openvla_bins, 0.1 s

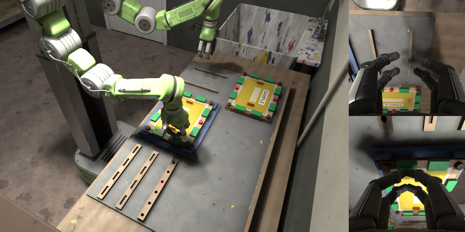R 10 57 952, 9 54 84, -89 -33 31, 0, tips 19 -5 144, 18 3 145, -18 4 146, -18 -4 145. L 159 -306 1237, 0 69 73, 45 -65 61, 30, tips 18 23 146, 18 -23 146, -18 -23 147, -18 23 147. Base. Camera 813, 0 -69 -72

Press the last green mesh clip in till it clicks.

128 128 128 128 128 128 0 128 128 128 128 128 128 128 128 128 128 128 128 128 128 128 128 128 128 61 128 128 128 128 128 128 128 128 128 128 128 128 128 128 128
